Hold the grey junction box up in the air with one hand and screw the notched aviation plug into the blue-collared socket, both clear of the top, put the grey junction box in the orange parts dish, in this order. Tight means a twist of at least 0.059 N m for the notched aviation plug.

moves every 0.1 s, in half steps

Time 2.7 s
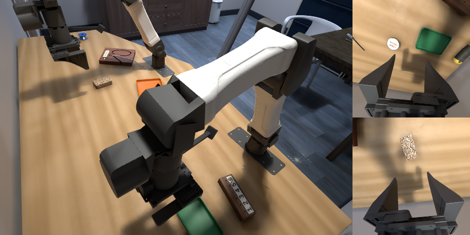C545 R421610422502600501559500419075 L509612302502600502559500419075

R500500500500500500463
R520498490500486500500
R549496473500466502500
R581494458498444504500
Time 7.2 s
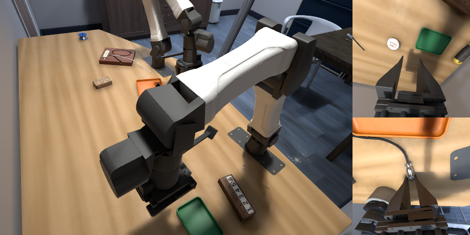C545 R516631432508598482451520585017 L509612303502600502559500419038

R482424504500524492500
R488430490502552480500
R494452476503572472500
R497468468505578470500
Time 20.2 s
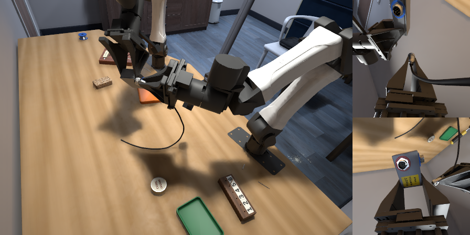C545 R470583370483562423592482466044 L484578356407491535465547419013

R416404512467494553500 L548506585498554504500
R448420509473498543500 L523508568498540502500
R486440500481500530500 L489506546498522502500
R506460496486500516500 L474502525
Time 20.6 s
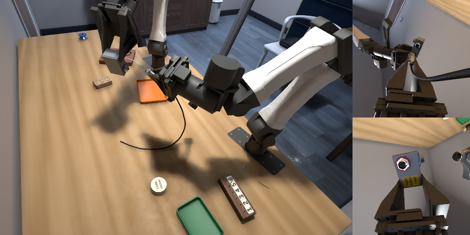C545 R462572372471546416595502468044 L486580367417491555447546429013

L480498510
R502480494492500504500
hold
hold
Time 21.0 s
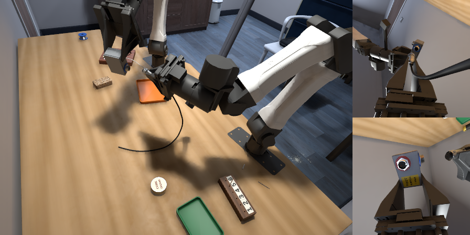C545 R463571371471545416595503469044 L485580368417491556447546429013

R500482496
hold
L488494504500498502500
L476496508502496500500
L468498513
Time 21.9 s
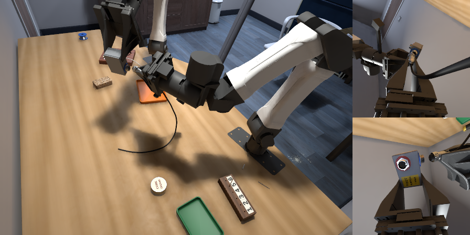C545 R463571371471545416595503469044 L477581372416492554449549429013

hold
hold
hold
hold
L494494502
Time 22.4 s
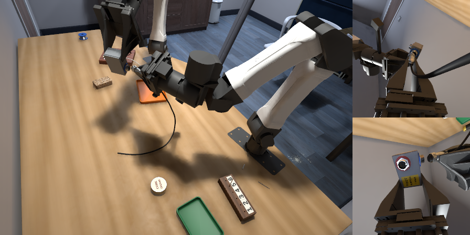C545 R463571371471545416595503469044 L477581372416492554449549429013

L490496502502498502500
L488496500
L490494500
R506482494492498500500 L492492500
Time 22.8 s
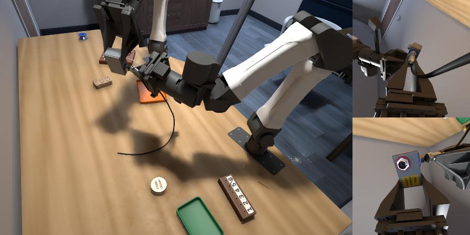C545 R463571371471545416595503469044 L476581372416492553450549429013

R512482492492496498500 L492492500
R516482492492494496500 L490496494500496504500
R522482492492492494500 L488494488500494504500
R524484492492490494500 L486496486498492504500
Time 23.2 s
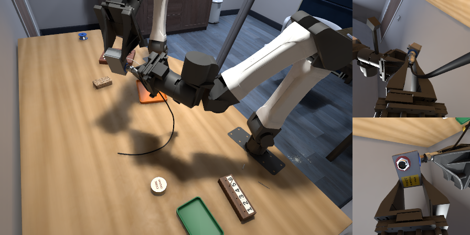C545 R464571371471545415595503469044 L475581371415492553451549428013

R526484491 L486496486498492502500
L488494486496484500500
R526482491 L490494490494476498500
L494494490494470496500
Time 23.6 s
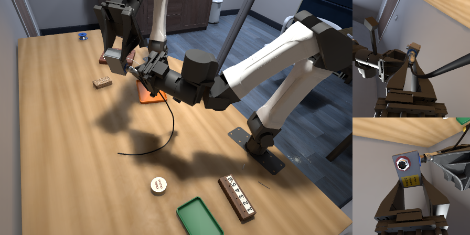C545 R463571371471545415595503469044 L475582371414493550453549426013

L494492492496470496500
R528480489 L496490494496472496500
R530480489490490492500 L496488498496474498500
R532478487490486492500 L494486500498480500500
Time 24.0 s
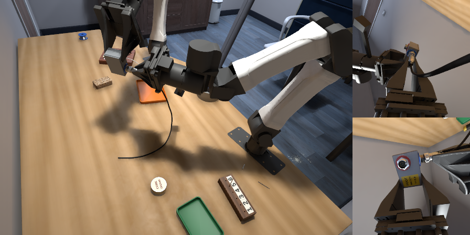C545 R464571371471545415595503469045 L475581372406499535469548418013

R534478485490486492500 L492484502498486502500
hold
hold
hold
R550478481488482486500 L492482500502496506500
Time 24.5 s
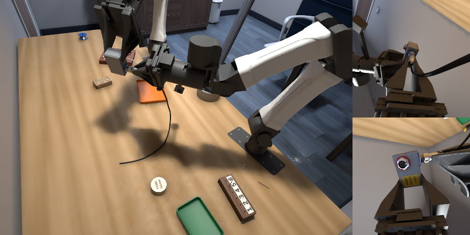C545 R463571371471545416595503469044 L475581373405501530474548416013

R566476479486476482500 L490478500502494506500
R588474476484468476500 L488474500502494508500
R609474474483460468500 L486470500502496510500
R627474469481454462500 L484466498498496514500
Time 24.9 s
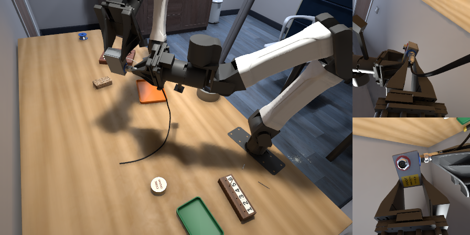C545 R464571371471545415595503470044 L474581373404501529475549416013

R643472469481446458500 L482462498498494514500
R657470467481442454500 L482460496504494514500
R667468467481438450500 L480458494510494514500
R675466466479436448500 L480456494506494516500
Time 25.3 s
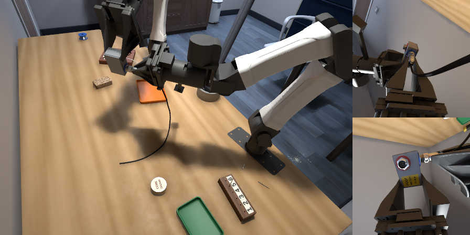C545 R464571371472544415595502470044 L474581373404501529476549416013

R679464466479434446500 L478454496502494518500
R681466466 L478454494
hold
hold
L464450501502498524500
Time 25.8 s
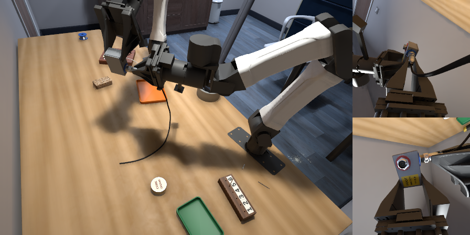C545 R464571371472544415595502470044 L474581373404501529475548416013

L450446505503502530500
L442442507509504532500
L442438509515506532500
L446434513511504534500
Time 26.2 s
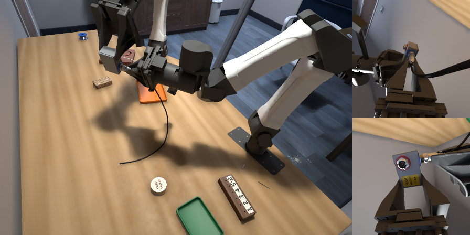C545 R460571373466544417594507466044 L469582374406495535468550419013

R717464454 L452428513507502534500
L460426511505498532500
L468424507
hold
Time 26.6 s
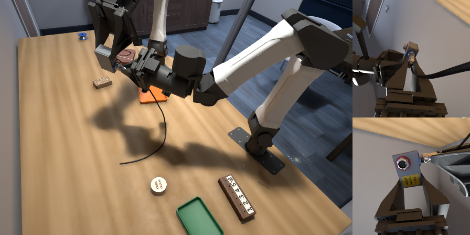C545 R457571374462545419592511462044 L466582375408491538463549421013

hold
R703468444473426437500 L510440490498484510500
R669472445475436447500 L542456477494474494500
R633474451477450458500 L546466477494476492500
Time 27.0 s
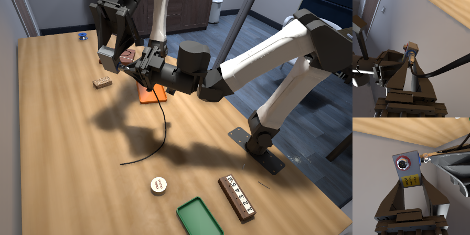C545 R461571373467545417594506466044 L471582374406498533470549418013

R577478466484470476500 L520478488498488500500
R530484481490488490500 L502490494500494502500
R504486488492496498500 L502496496500496502500
R500486488492498498500 L502496496
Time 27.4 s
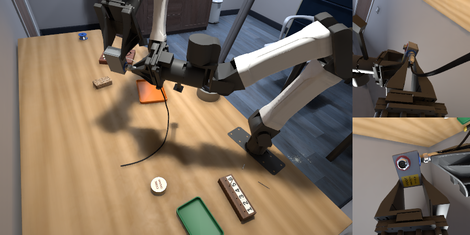C545 R463571372470545416595504469044 L474581373404501530475548416013

R500486488
R504484488492498498500
hold
R500482490
L500496498502498502517
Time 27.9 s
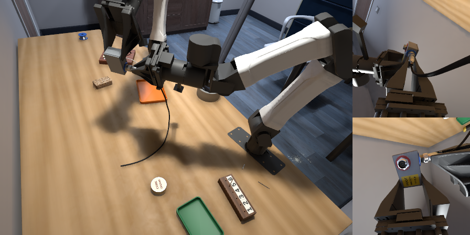C545 R463571372470545416595504468044 L474581373404501529475548416013

hold
hold
L500496498
L500496498506498500500
L496498502540498489500
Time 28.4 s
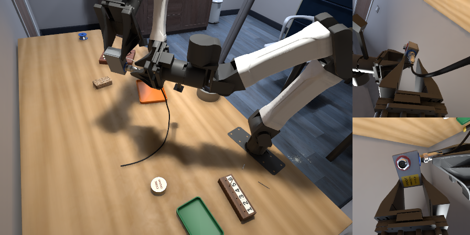C545 R463571372470545416595504469044 L474581373404501529475550417030

L490500504578498476500
L486504502599500468500
L486506502605500468500
L492506500605500468500
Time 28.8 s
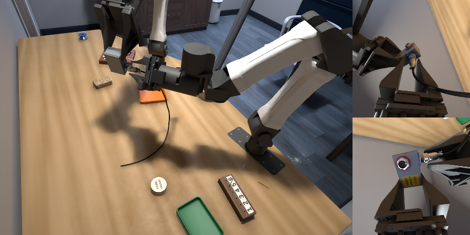C545 R463571372470545416595504469044 L472581374404501529489592461030

L496504500599500470500
L498500498566500481500
L500500498528500491500
hold
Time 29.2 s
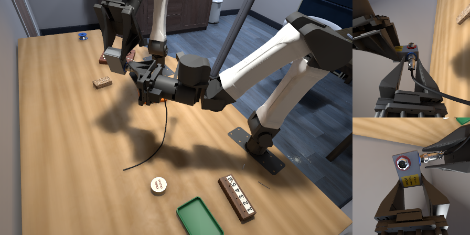C545 R463571372470545416595504469044 L471581374404501529503600507030

hold
hold
L498502502
L496504502498498498500
hold
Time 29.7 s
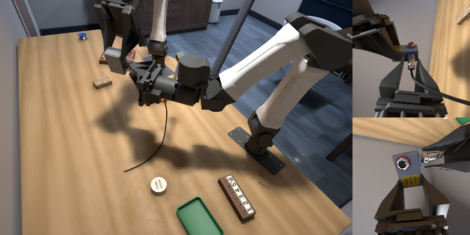C545 R463571372470545416595504469044 L471581374404501529503600508030

hold
hold
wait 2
L498496502500500500484
hold
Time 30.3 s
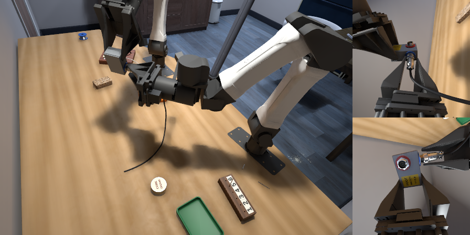C545 R463571372470545416595504469044 L471582374404502528504600507017

L500496502
L500500502500500500494
hold
hold
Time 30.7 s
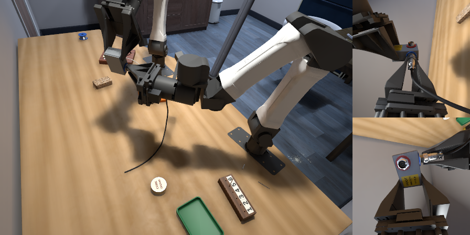C545 R463571372470545416595504469044 L471582374404502528504600507017

L500498502480502506500
L502496502438504521500
L502494504403506530500
L502496504387506534500
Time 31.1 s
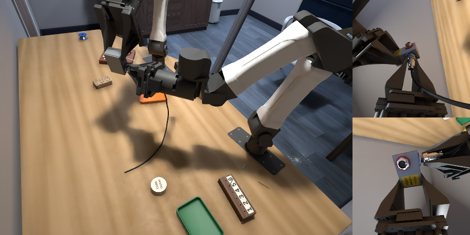C545 R463571372470545416595504468044 L471581374404501529490592463017

L500496502385504536500
L500496504385504536500
L500496504383502536500
L500498506385502536500
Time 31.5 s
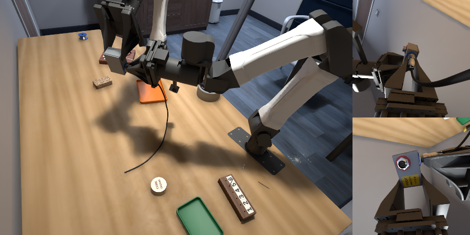C545 R463571372470545416595504468044 L471581374405501530473543414017

L500498506383502538500
L500498506385502536500
L500498506383502536500
L502498506385504536500
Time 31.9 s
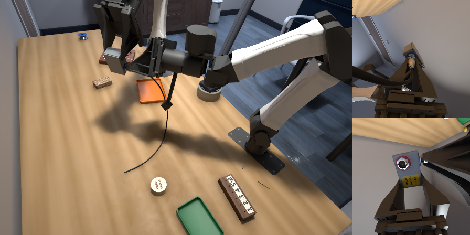C545 R463571372470545416595504468044 L471581375404502530472462412017

L502498506385504538500
L502498506385504538500
L500498506385504538500
L500498506383504538500
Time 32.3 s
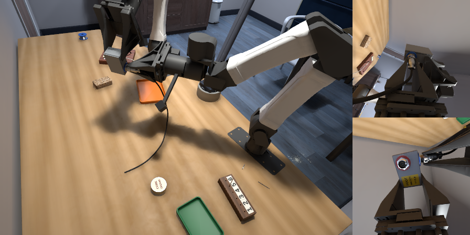C545 R463571372470545416595503468044 L471582375404502529491403478017

L500498506405504532500
L502496506446504519500
hold
hold
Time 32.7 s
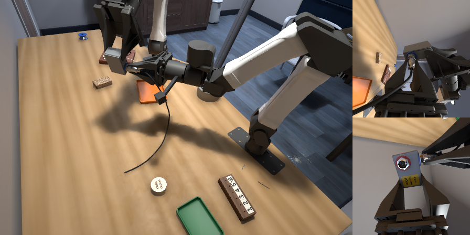C545 R463571372471545416595503468044 L471582375404502529501401511017

L500496506498504502513
hold
hold
hold
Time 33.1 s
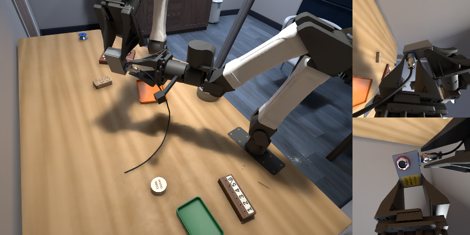C545 R463571372471545416595503468044 L471582375405502530501401511030

L500496504504500500500
L500496502540500489500
L498496502582500476500
L498492504609500468500
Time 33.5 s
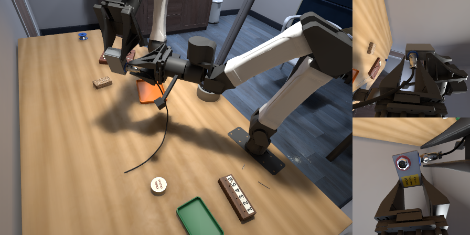C545 R463571372471545416595503468044 L471582376405502531491403476030

L498492502617498464500
L498494498617498462500
L498496498615498464500
L500498498617498464500
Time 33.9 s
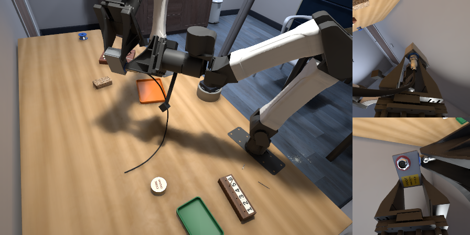C545 R463571372471545416595503468044 L471582375405502530472455415030

L500496498619498464500
L498494498619498464500
L498492498617498464500
L498494500617500464500
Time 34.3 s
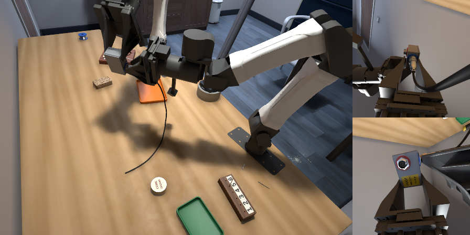C545 R463571372471545416595503468044 L471581375405501530472528408030

L498496500615500464500
L498498498619498462500
L500500498617498462500
L500502498619498462500
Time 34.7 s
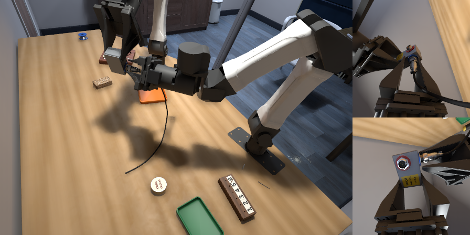C545 R463571372471545416595503468044 L470580375405501530488590459030

L500502498613500464500
L500502498580500476500
L502502498536500489500
hold
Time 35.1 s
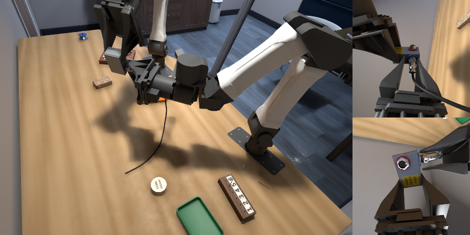C545 R463571372471545416595503468044 L470580374405501530505599513030

hold
L502506498498502498500
L504510494498502496500
hold
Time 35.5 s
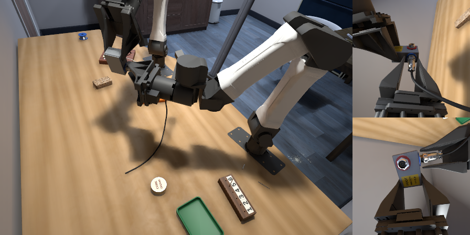C545 R463571372471545416595503468044 L470581374405502530506599512030

L504504500500500498500
hold
hold
hold
L502502500500500498485
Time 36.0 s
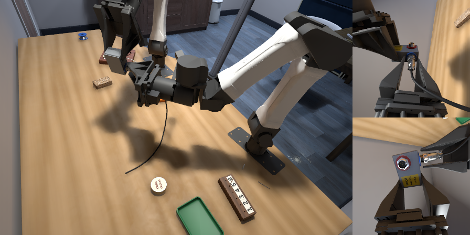C545 R463571372471545416595503468044 L470581374405502530506599512030

hold
hold
L502502500500500500495
hold
hold
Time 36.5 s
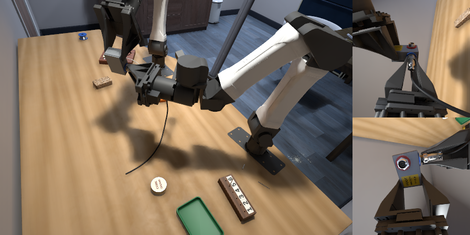C545 R463571372471545416595503468044 L471582374405503530507599512017

L500500502474502507500
L500500502432502519500
L500500504397502530500
L500500500385502534500
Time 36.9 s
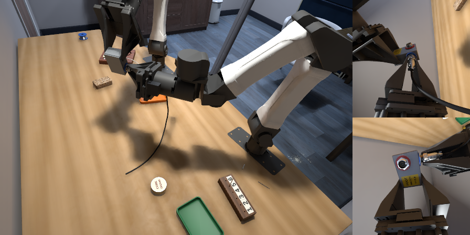C545 R463571372471545416595503468044 L471581374405503530495596474017

L500502500383504536500
L500502500383504536500
L500502500381504536500
L500502500381502534500
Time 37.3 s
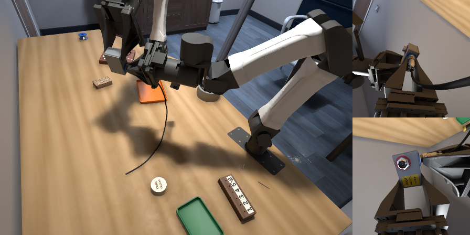C545 R463571372470545416595503468044 L471581374405503530474544414017

L498502500383502534500
L498502500385504534500
R500480490492498502500 L498502500383504536500
L500502500381504536500
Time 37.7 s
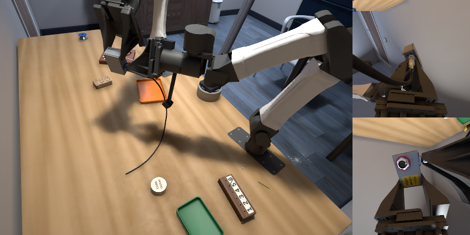C545 R462571372470545416595503468044 L471581375405504530470473409017

L500500500383504536500
L500500502385504536500
R502482490 L500502502385504538500
L500502502383506536500
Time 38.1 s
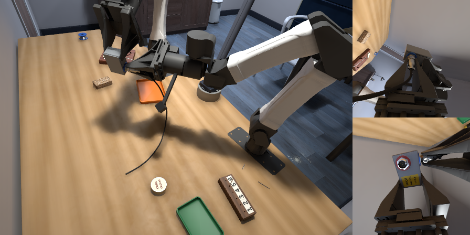C545 R463571372470545416595503468044 L470582374404503529487406468017

L500502504407504528500
L502502504450504515500
hold
hold
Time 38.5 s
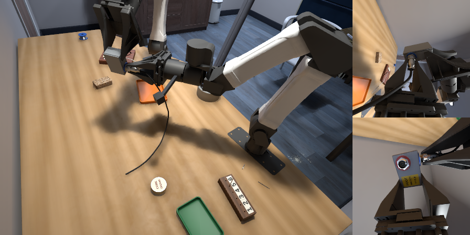C545 R463571372470545416595503468044 L470582374404503529499400509017

L500502506498502500500
L500502504498502500513
L500502504
hold
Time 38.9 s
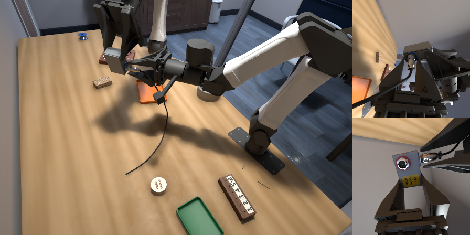C545 R463571372470545416595503468044 L471582375405503530499400510030

hold
L500502502520500494500
L500502502562498481500
L500500500595496470500
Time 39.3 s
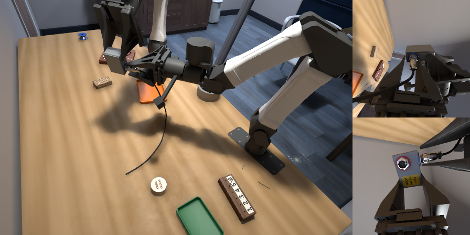C545 R463571372470545416595503468044 L470582374405504529491402484030

L500494502611496466500
L500494500617496464500
L500494498617496464500
L502496498615496464500
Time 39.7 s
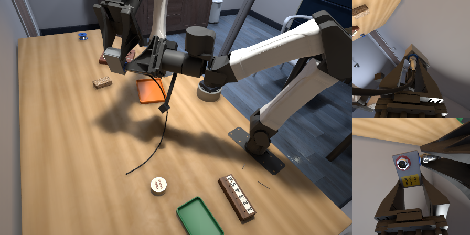C545 R463571372470545416595503468044 L470582374405504530474438426030

L502496498617496464500
L502494498617494464500
L500494500615494464500
L500492500615496466500
